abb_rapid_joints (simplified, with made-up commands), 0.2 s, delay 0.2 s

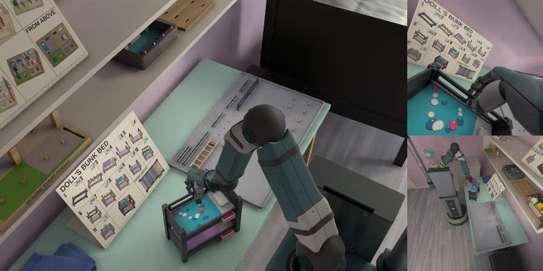R joints 107 36 131 -29 8, -66 -466 203, 6 -12 -99, -41 -91 8, 8, tips 14 34 124, 24 58 126, 5 57 125. Torso joints 757. Base. Camera 656 69 1508, -55 -37 -75, -55 83 -1
MoveAbsJ [107.5,35.7,130.7,-28.6,8.4], v10, fine, tool0;
g_MoveTo 8.4;
Set_thumb [14.3,34.2,123.7];
Set_index [24.3,57.6,125.5];
Set_middle [5.1,57.5,125.1];
Set_torso [757.0];
Set_base [0.0,0.0,0.0];

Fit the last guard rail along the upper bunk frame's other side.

MoveAbsJ [107.5,34.8,131.0,-28.0,8.4], v30, fine, tool0;
g_MoveTo 17.1;
Set_thumb [15.3,31.2,124.7];
Set_index [23.3,63.2,125.6];
Set_middle [6.1,63.3,125.1];
Set_base [0.1,0.0,0.0];
